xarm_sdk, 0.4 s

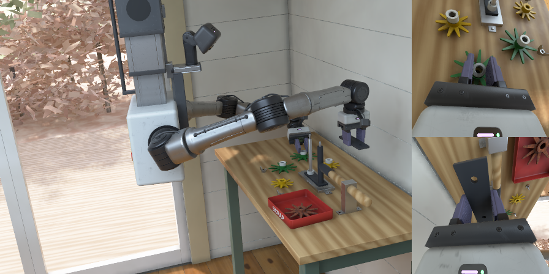R 678 -233 233, 0 0 -100, -98 -18 0, 39. L 609 201 51, 0 -88 -47, -100 0 0, 26. Base. Camera 112 -1828 868, 4 94 -33, 99 -7 -10
right.set_servo_cartesian([678.0, -233.4, 233.5, 179.9, 0.2, -79.8])
right.set_gripper_position(354)
left.set_servo_cartesian([608.6, 201.0, 50.6, 179.4, -62.0, -89.4])
left.set_gripper_position(238)
base.move(0.0, 0.0, 0.0)

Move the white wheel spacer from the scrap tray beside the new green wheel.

right.set_servo_cartesian([677.8, -233.3, 234.0, 180.0, 0.2, -79.7])
right.set_gripper_position(264)
left.set_servo_cartesian([608.9, 200.4, 50.0, 179.7, -62.0, -89.6])
left.set_gripper_position(427)
base.move(0.1, 0.0, 0.0)
